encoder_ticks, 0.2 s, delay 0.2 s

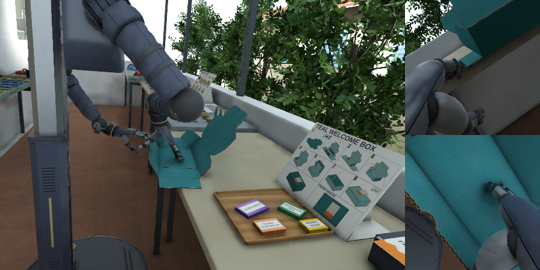R joints 41 30 -100 118 23 -83 90, 260 -49 829, -40 -5 -91, 91 11 -40, 96, tips 17 -31 114, 27 144 97, 7 161 92, -18 145 97, -40 123 85. L joints -43 32 -22 93 21 32 0, 227 194 767, 50 -32 -80, -78 23 -58, 69, tips 17 -36 123, 19 -122 116, 1 -117 125, -14 -122 116, -32 -112 97. Torso joints 826. Base. Camera 35 -1048 1234, 37 89 -28, 93 -35 11
2518,2388,914,3389,2312,1107,3069,96,17,-31,114,27,144,97,7,161,92,-18,145,97,-40,123,85,1560,2408,1796,3102,2282,2410,2045,69,17,-36,123,19,-122,116,1,-117,125,-14,-122,116,-32,-112,97,826,0,0,2048

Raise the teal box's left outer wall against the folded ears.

2522,2387,921,3370,2355,1121,3048,96,18,-31,114,27,143,97,9,156,98,-18,145,98,-40,123,85,1740,2289,1723,2743,2209,2759,2070,69,17,-36,123,19,-122,116,1,-118,125,-14,-121,115,-32,-112,97,826,0,0,2048
